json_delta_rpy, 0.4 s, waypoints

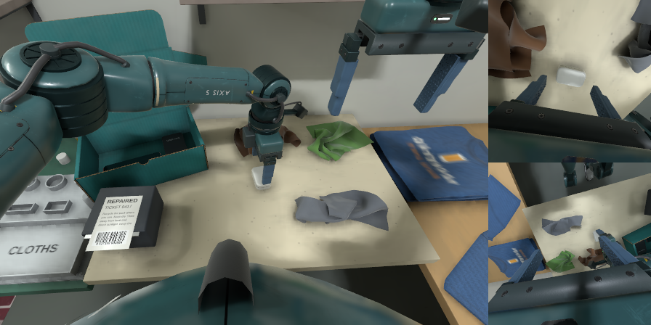R 366 -198 316, 0 0 -100, 0 100 0, 110. L 489 -67 62, -1 1 -100, -99 -16 0, 84. Base. Head -3 48. Camera 108 -4 495, 67 -4 -74, -5 -100 0

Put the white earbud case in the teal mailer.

{"right": {"position": {"x": -0.1, "y": 0.0, "z": 0.0}}, "left": {"position": {"x": -1.2, "y": -2.8, "z": -38.8}, "rotation": {"roll": -0.1, "pitch": -0.6, "yaw": 0.2}}}
